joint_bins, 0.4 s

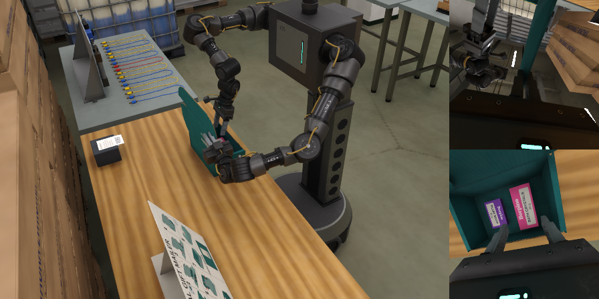R joints 97 2 -119 113 -65 -22 22, 468 -51 108, 31 2 -95, -5 -100 -4, 67. L joints 48 24 -45 57 -60 56 19, 583 84 198, -2 -98 20, 100 -3 -1, 6. Torso joints 780. Base. Camera 1050 1253 1117, -33 -71 -62, -88 47 -7

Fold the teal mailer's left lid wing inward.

124 198 150 145 163 175 126 116 127 129 130 131 127 127 128 15 127 128 128 128
